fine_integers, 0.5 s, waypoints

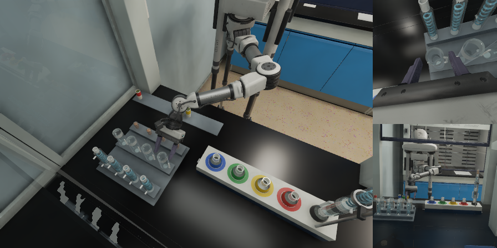R 932 -25 148, 70 1 -71, 1 -100 0, 62. Base. Camera 1169 265 862, -47 -32 -82, -51 86 -4
93231,-2473,14773,-29008,-147,-11962,6160,0,0,0

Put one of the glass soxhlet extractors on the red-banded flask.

94684,-2490,13280,-28990,-150,-11983,6160,-22,7,0
